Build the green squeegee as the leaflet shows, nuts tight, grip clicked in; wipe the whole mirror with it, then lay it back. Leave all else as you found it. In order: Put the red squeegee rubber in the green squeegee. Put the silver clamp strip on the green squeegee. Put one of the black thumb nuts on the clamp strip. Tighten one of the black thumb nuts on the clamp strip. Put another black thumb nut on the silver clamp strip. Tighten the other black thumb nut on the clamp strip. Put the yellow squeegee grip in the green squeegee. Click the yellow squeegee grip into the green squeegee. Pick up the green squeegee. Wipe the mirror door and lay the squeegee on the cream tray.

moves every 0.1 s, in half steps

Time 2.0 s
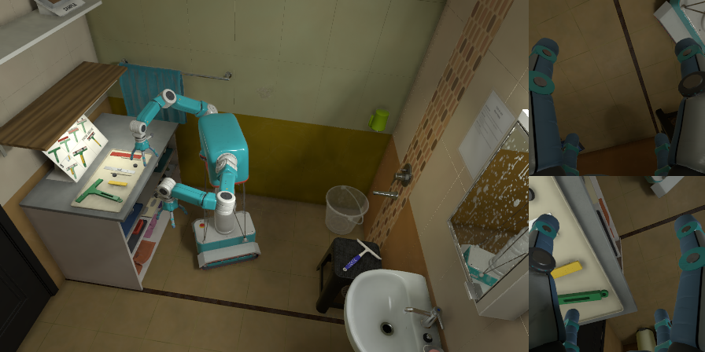C543 R345833631500600501532500405126t500427623i572500623m500572623r428500623e368771702 L405849536500600500468500595126t500573623i573500623m500427623r427500623e471804524

L500498500 B496529599
B497531597
B497534590
B497537580
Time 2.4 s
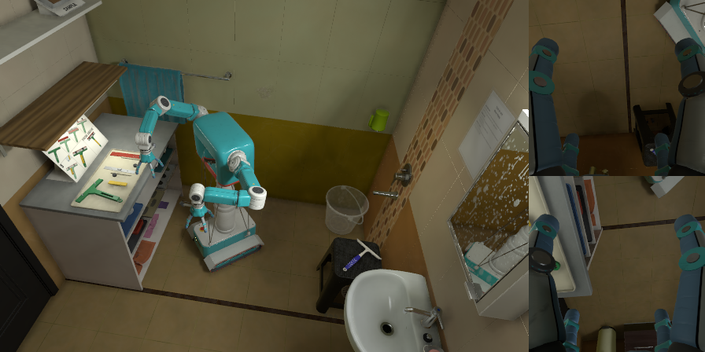C543 R358833609500600501553501415126t500427623i572500623m500572623r428500623e364771680 L437849530500600501447500585126t500573623i573500623m500427623r427500623e509804535

B497539575
B498541573
B498543564
L498498499 B498546549
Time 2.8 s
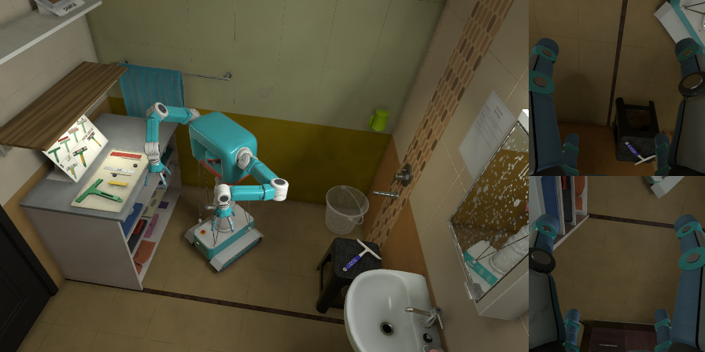C543 R374833589500600501571501430126t500427623i572500623m500572623r428500623e363771661 L470849531500600501429500570126t500573623i573500623m500427623r427500623e537804552

L494498501500502500500 B497548542
B497549545
B497550543
R502498501 B497552530
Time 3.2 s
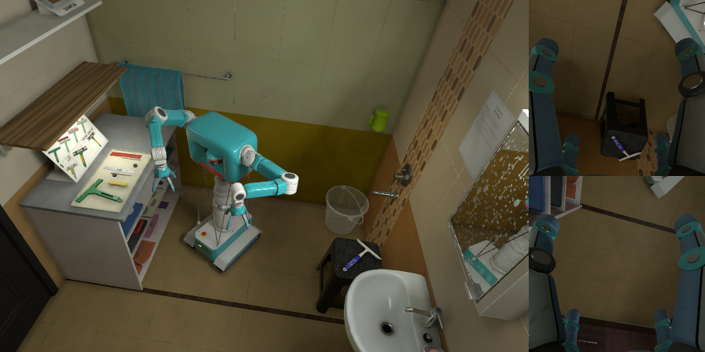C543 R384833581500600501579501439126t500427623i572500623m500572623r428500623e365771650 L486849535500600501421500561126t500573623i573500623m500427623r427500623e551805564

B498554516
L496496502 B498554516
L504496501 B499555507
B502557495
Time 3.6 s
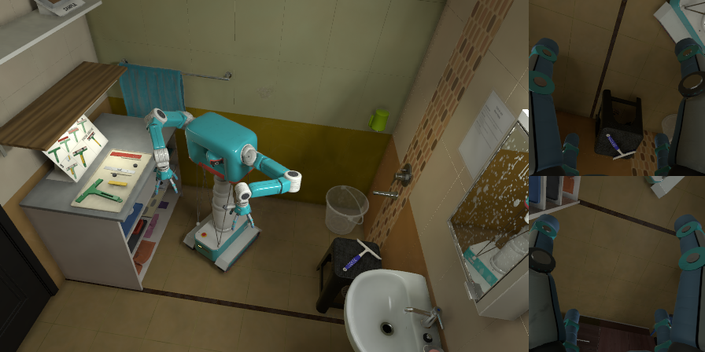C543 R388833577500600501582501443126t500427623i572500623m500572623r428500623e365771646 L492849536500600501418499557126t500573623i573500623m500427623r427500623e555805569

B509557495
L500498500 B520557488
B530557487
B539556489
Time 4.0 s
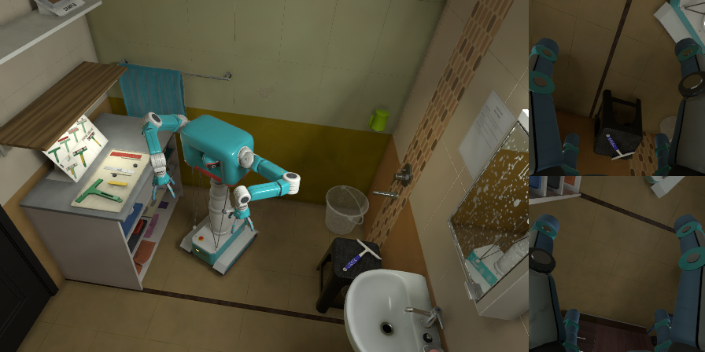C543 R385833565500600501584500446126t500427623i572500623m500572623r428500623e361771635 L490849528500600501416500554126t500573623i573500623m500427623r427500623e553805565

R499498502 B547556490
B555555491
B560555493
B564554494
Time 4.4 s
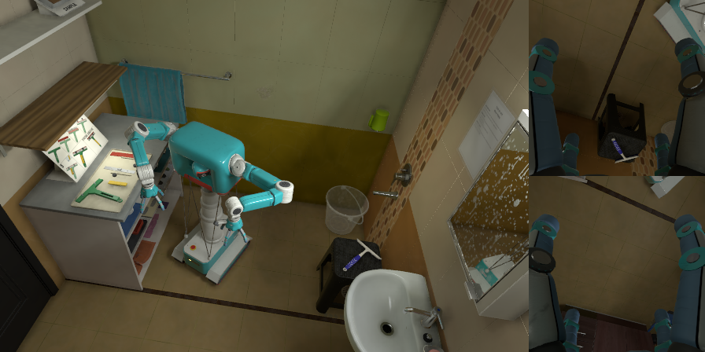C543 R376833545500600501586500449126t500427623i572500623m500572623r428500623e349771612 L483849511500600501414500551126t500573623i573500623m500427623r427500623e544805549

B566554494
R500498500 B565553494
B563553492
B559553491
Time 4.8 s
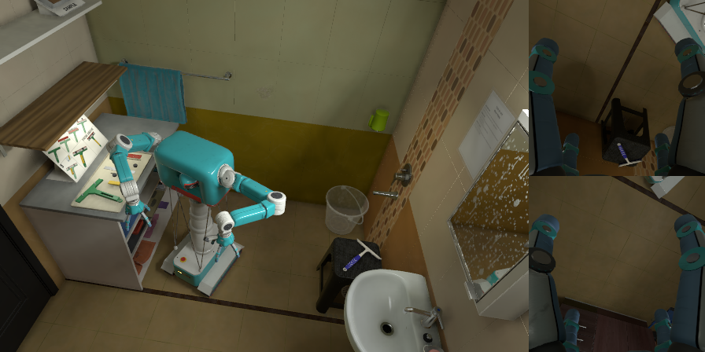C543 R366833517500600501588500453126t500427623i572500623m500572623r428500623e335771583 L474849488500600501412500547126t500573623i573500623m500427623r427500623e533805529

B553552490
B545552488
B537552488
B527552489
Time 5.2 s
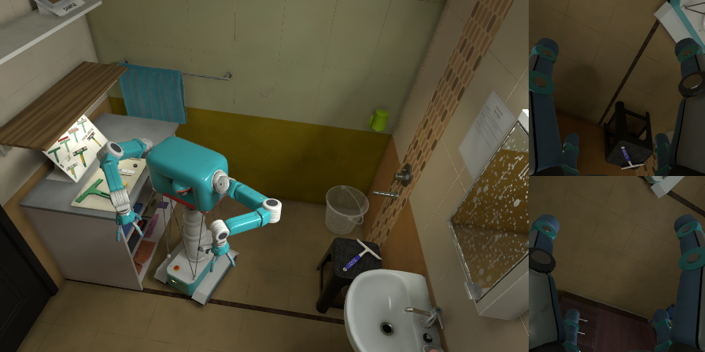C543 R359832498500600500589500455126t500427623i572500623m500572623r428500623e327772562 L468848472500600500411500545126t500573623i573500623m500427623r427500623e525806512

B516551484
B506551482
B501551476
R502496497 L500500497 B499551466
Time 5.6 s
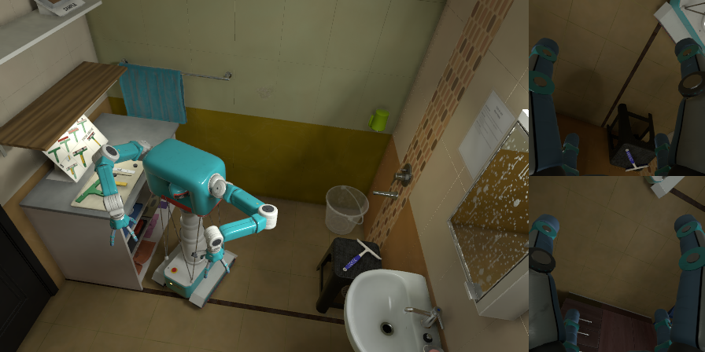C543 R355832495500600500588500453126t500427623i572500623m500572623r428500623e324773558 L463849467500600500412500547126t500573623i573500623m500427623r427500623e521806505

B499552460
R501494506 B500552455
B500550452
B502548442
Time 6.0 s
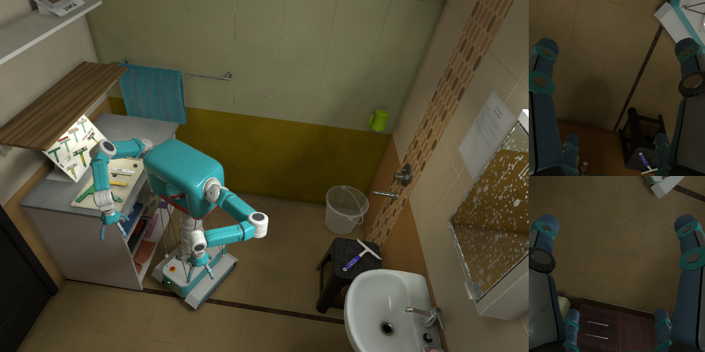C543 R342832502500600500582501442126t500427623i572500623m500572623r428500623e320771568 L445849459500600500419500558126t500573623i573500623m500427623r427500623e510805493

R494500498 L494498498 B504547425
B506546411
R499498502 L498498499 B506544400
B505541399
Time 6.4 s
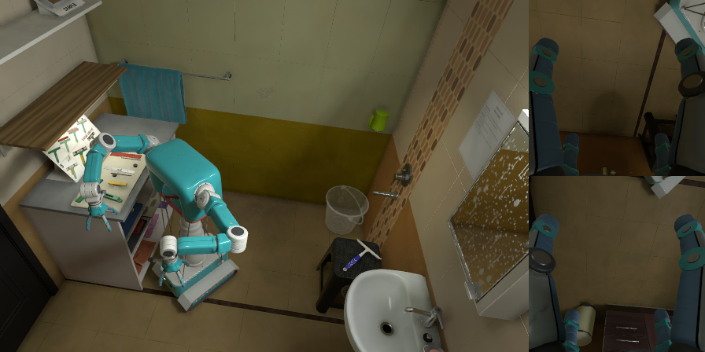C543 R322832514500600501568500427126t500427623i572500623m500572623r428500623e315771583 L415849452500600501432500573126t500573623i573500623m500427623r427500623e488805472

L499498502 B506538405
B510536397
L510510485502502501500 B512536391
B513538393
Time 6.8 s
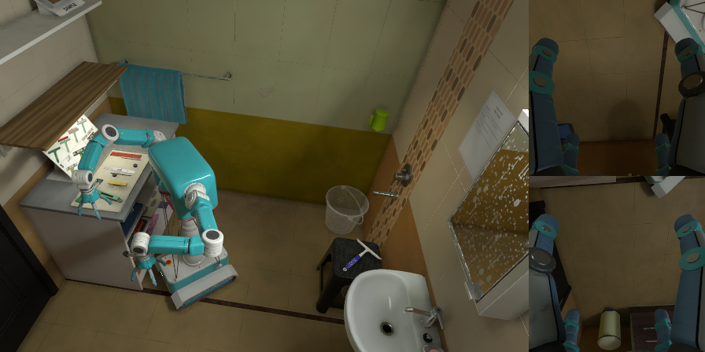C543 R307832533500600500554500416126t500427623i572500623m500572623r428500623e315772598 L386847454500600500447500585126t500573623i573500623m500427623r427500623e464805460

B511538402
R506502487 B507536417
B503532445
R500500497 L504502501500498500500 B502529472
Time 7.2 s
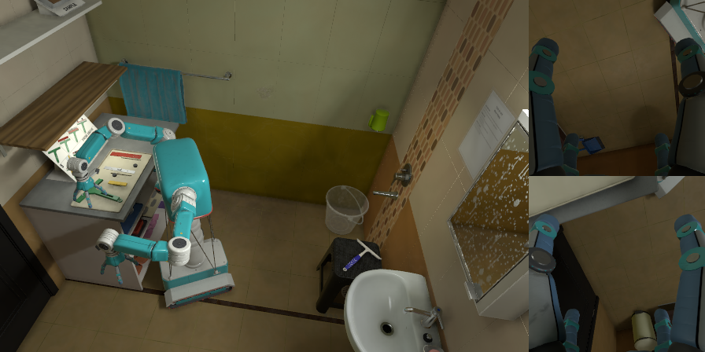C543 R295832552500600500534500406126t500427623i572500623m500572623r428500623e318772615 L356848458500600500466500594126t500573623i573500623m500427623r427500623e431805448

L507504497 B502527490
R501500491
hold
hold
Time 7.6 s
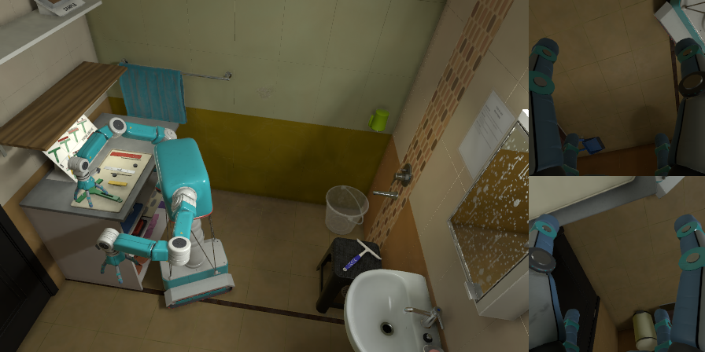C543 R296832551500600500534500406126t500427623i572500623m500572623r428500623e318772616 L357848458500600500466500594126t500573623i573500623m500427623r427500623e430804447

R495504494 L499506494
hold
hold
hold
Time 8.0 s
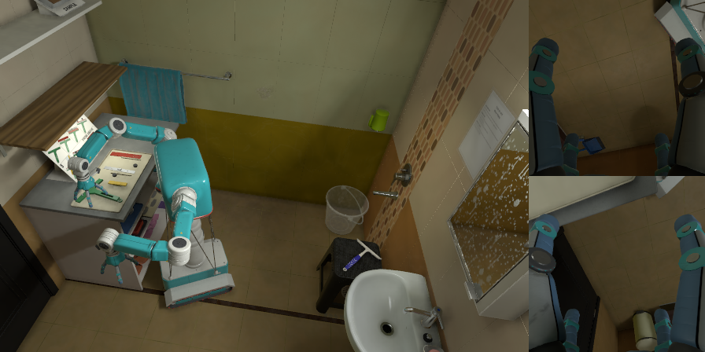C543 R296832551500600500534500406126t500427623i572500623m500572623r428500623e318772616 L357848457500600500466500594126t500573623i573500623m500427623r427500623e430804447

hold
R496506509t500506500i494500500m500494500r506500500 L494506508502504501500t500494500i494500500m500506500r506500500 B500500500
R494512525500498500500t500512500i488500500m500488500r512500500 L489508526503510502500t500488500i488500500m500512500r512500500
R495516545500496500500t500511500i489500500m500489500r511500500 L484510547508516503500t500489500i488500500m500512500r512500500
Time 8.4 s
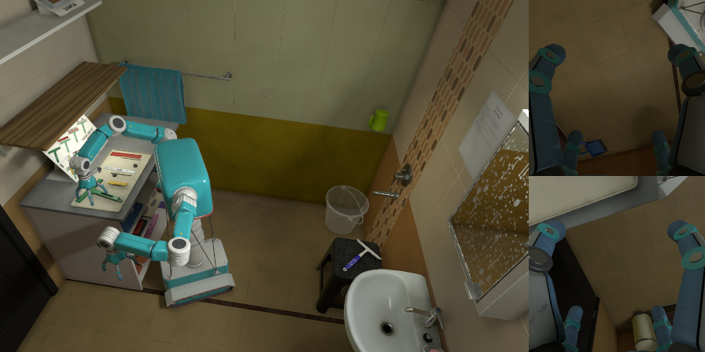C543 R297833554500600500535500406119t500434624i566500624m500566624r434500624e318771619 L357848460499600501469499595119t500567624i566500624m500434624r434500624e430805447

R486520561500496500500t500509499i490500499m500490499r510500499 L473514562509520504500t500491500i489500500m500511500r511500500
R479528574501494498500t500506500i490500500m500490500r510500500 L460520574512524504500t500494500i489500500m500511500r511500500
R479530585501494498500t500505500i489500500m500489500r511500500 L457520585512528504500t500495500i489500500m500511500r511500500
R483530593500494500500t500505500i488500500m500488500r512500500 L458520590514530505500t500495500i489500500m500511500r511500500
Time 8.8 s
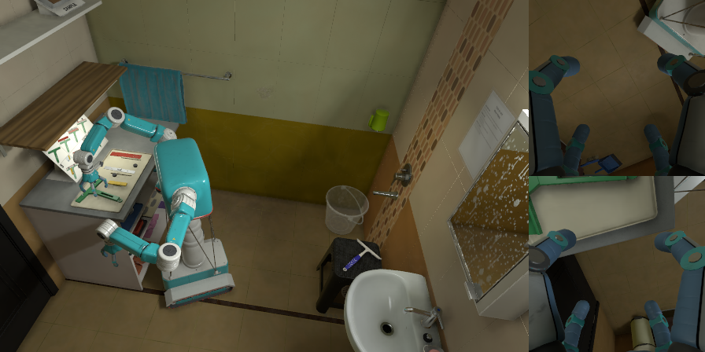C543 R293839573501600500539500408094t500444623i552500623m500552623r448500623e312768635 L348852480497599510489490599093t500556624i551500623m500449623r449500623e419813446

R484532594500494500500t500506500i489500500m500489500r511500500 L457518592514530505500t500494500i489500500m500511500r511500500
R483532593502494501500t500508500i489500500m500489500r511500500 L457520592514530505500t500492500i489500500m500511500r511500500
R480532594503494500500t500508500i495500500m500495500r505500500 L457520592514528505500t500491500i488500500m500511500r511500500
R482532595501494498500t500509500i495500500m500495500r505500500 L458520590514528508500t500491500i488500500m500512500r512500500
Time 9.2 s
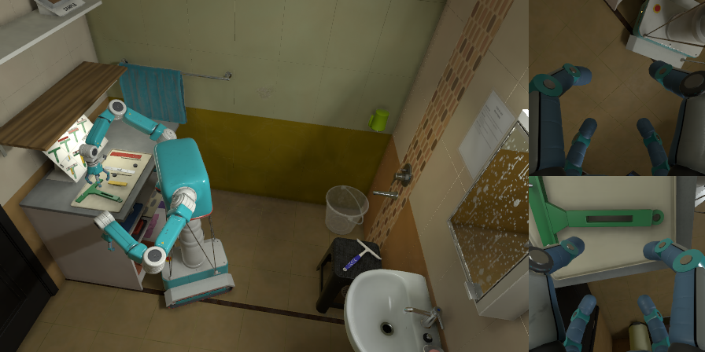C543 R289845595500600500543500410074t500453623i541500623m500541623r459500623e310767654 L338855501497598521512480597071t500546624i538500624m500461624r461500624e402823448

R484532594500494500500t500508500 L457520592514530508500t500492500i488500500m500512500r512500500
R484532594502492501500t500502500i492500499m500492499r508500499 L457520592514530505500t500489500i487500500m500513500r513500500
R483532593503492500500t500512497i479500494m500479494r521500494 L456520589514530505500t500488500i494500500m500506500r506500500
R482532595501494498500t500504499i496500499m500496499r504500499e517524603 L455520591514530505500t500487499i494500499m500506499r506500499
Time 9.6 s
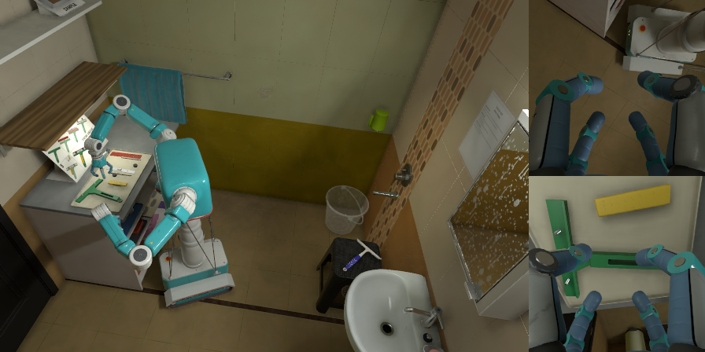C543 R285852616500600500548500412051t500463622i528500621m500528621r472500621e310771672 L329858522499595531535471589046t500533624i527500624m500473624r473500624e385831455

R482532595500494500500t500501500i507500501m500507501r493500501e523526599 L455518591513528506500t500492499i497500499m500503499r503500499
R484530594502494501500 L457518592514528508500t500491497i483500494m500517494r517500494
R484532594503494500500 L457518592515530506500t500497500i498500500m500502500r502500500
R483532593501494498500 L458520590514530505500t500497501
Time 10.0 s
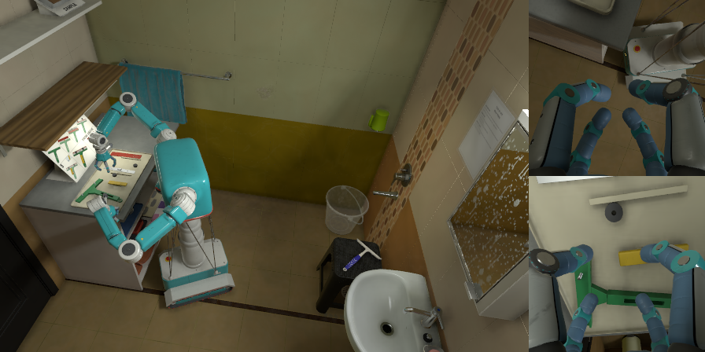C543 R282858637501600500552500414063t500462623i538500623m500538623r462500623e315775689 L319862543503591540555465576029t500525622i518500621m500481621r481500621e369836467

R482532595500494500500i501500500m500501500r499500500e536552594 L457520592513528506500t500494498i493500497m500507497r507500497
R483532596502494501500 L457518592513528506500t500483493i478500488m500523488r523500488
R484530594502494501500 L457518592514530505500t500500501i504500501m500497501r497500501
R484530594500494500500 L455518591515530506500
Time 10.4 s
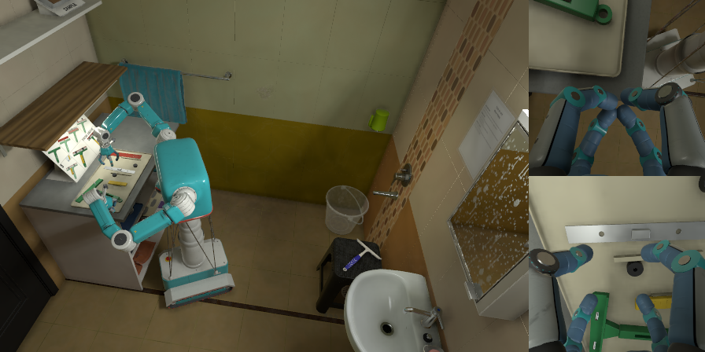C543 R279864656500600500555500417064t500462623i539500623m500539623r461500623e322783705 L311865561509588546569461561009t500514619i508500617m500491617r492500617e357839483

R483532596500494500500 L457520592515528506500r485500506
R484532594503492500500 L458518590513528506500
R486530593503492500500 L460518587513528506500m500497501
R484528592500494500500 L466520572511522505500
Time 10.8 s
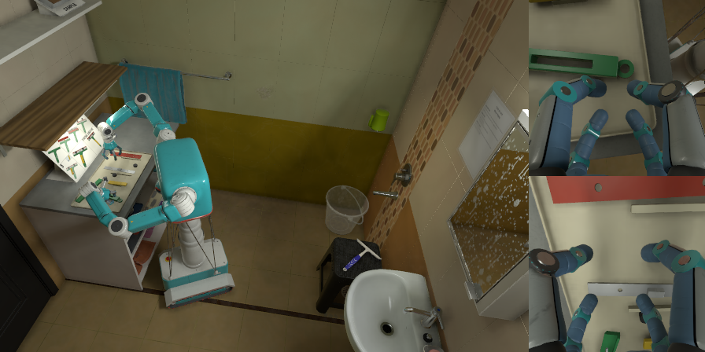C543 R274871680500600500560500420064t500462623i539500623m500539623r461500623e329789714 L301869584517583553583459538031t500523623i523500623m500478623r477500623e348839502

R485528587500496500500 L475522553508516503500
R488524575502496501500 L486522527505510503500
R492520560502496501500 L496522509
R495514541500496500500 L500516500
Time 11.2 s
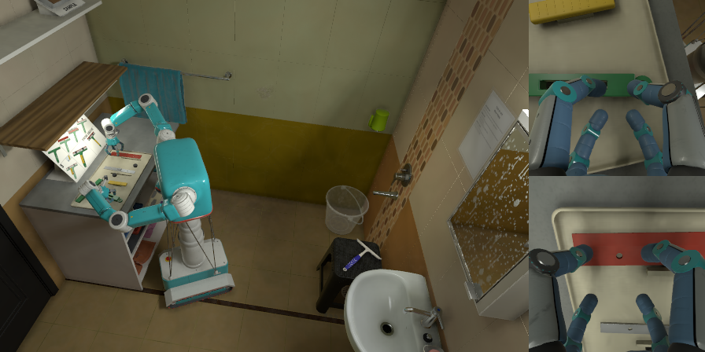C543 R272876696500600500563500422064t500462623i539500623m500539623r461500623e334792719 L299873590519582554586460532032t500523623i523500623m500478623r477500623e345839512

R497508525
R497504510
L501502496
hold
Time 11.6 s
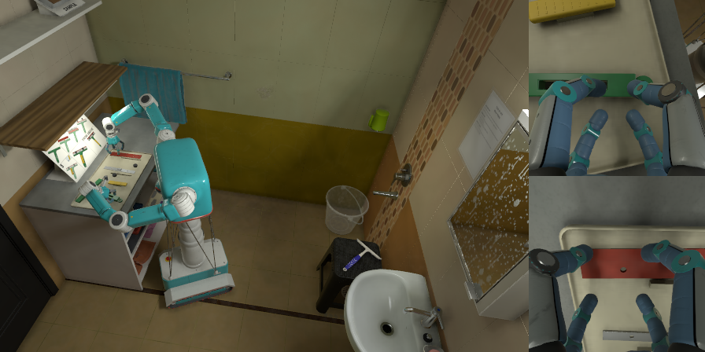C543 R271877698500600500563500423064t500462623i539500623m500539623r461500623e335793719 L299873590518582554586460532032t500523623i523500623m500478623r477500623e345840512

hold
hold
hold
R502502494 L502502497
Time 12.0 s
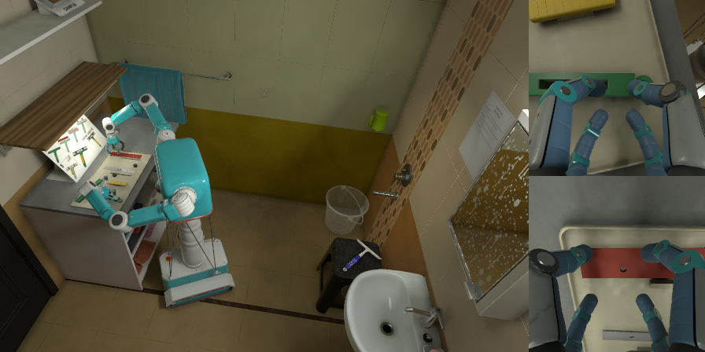C543 R271877698500600500563500423064t500462623i539500623m500539623r461500623e335793719 L299873590518582554586460532032t500523623i523500623m500478623r477500623e345840512

R504502491 L502504494
hold
hold
hold
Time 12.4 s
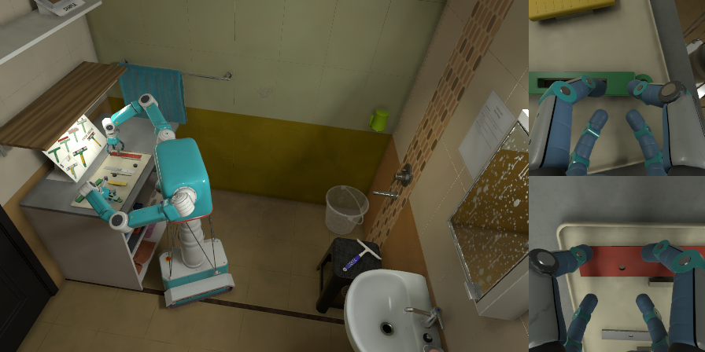C543 R271877698500600500563500423064t500462623i539500623m500539623r461500623e335793719 L299874589518582554586460532032t500523623i523500623m500478623r477500623e346840511

R500512500 L502516501
R500522500 L503530507
R500526500 L501534508
R501524498 L500530507
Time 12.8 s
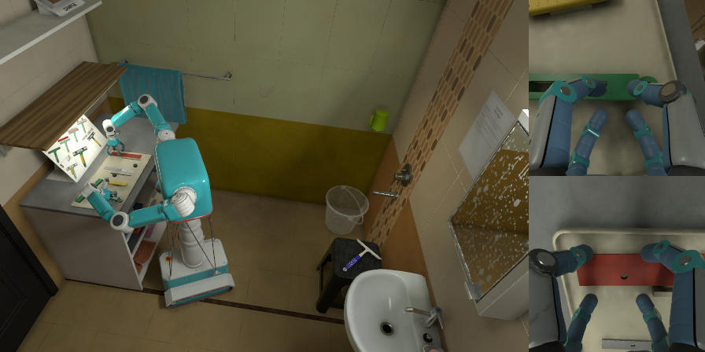C543 R271881698500600500563500423064t500462623i539500623m500539623r461500623e333793718 L299879591518582554586460532032t500523623i523500623m500478623r477500623e346842513

R501520498 L500520503
R502518497
hold
hold
